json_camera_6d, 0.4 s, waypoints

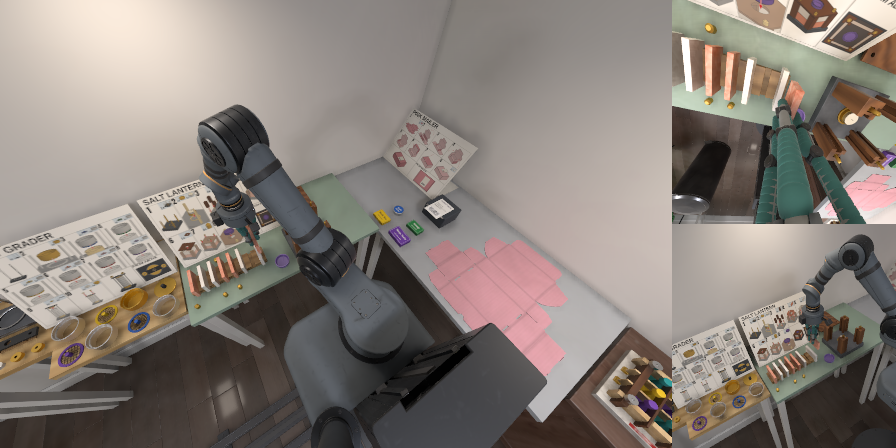R -308 54 823, -2 58 81, -1 -81 58, 20. Base. Camera 840, 0 -59 -81
{"arm": {"position": [-0.308, 0.054, 0.823], "rotation": [-1.000, -0.001, -0.021, -0.011, -0.813, 0.582], "gripper": 0.020}, "base": [0.000, 0.000, 0.000]}

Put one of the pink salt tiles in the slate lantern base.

{"arm": {"position": [-0.190, -0.028, 0.802], "rotation": [-1.000, -0.001, -0.007, -0.004, -0.808, 0.589], "gripper": 0.011}, "base": [0.000, 0.000, 0.000]}
